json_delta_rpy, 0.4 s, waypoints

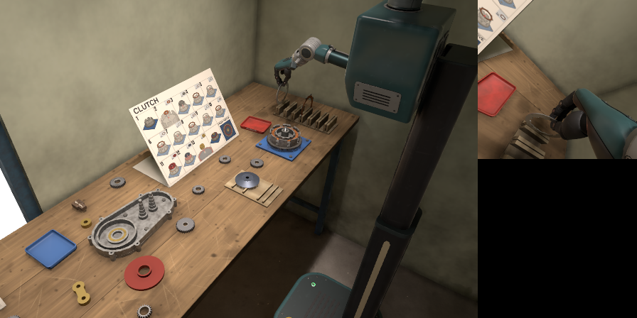R 550 -428 165, 7 -19 -98, 100 2 7, 0, tips 15 41 124, 24 52 126, 6 53 125, -10 42 56, -22 42 51. Base. Camera -135 881 861, 45 -65 -61, -81 -58 2

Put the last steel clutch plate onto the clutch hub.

{"arm": {"position": {"x": -38.8, "y": 77.5, "z": 22.3}, "rotation": {"roll": 2.1, "pitch": -15.2, "yaw": 1.6}, "thumb": {"thumb_x": 2.3, "thumb_y": 13.4, "thumb_z": -5.4}, "index": {"index_x": -1.5, "index_y": -7.5, "index_z": -2.9}, "middle": {"middle_x": -0.3, "middle_y": -6.6, "middle_z": -3.2}, "ring": {"ring_x": -0.1, "ring_y": 0.3, "ring_z": -0.2}, "little": {"little_x": 0.5, "little_y": 0.0, "little_z": 0.2}}}
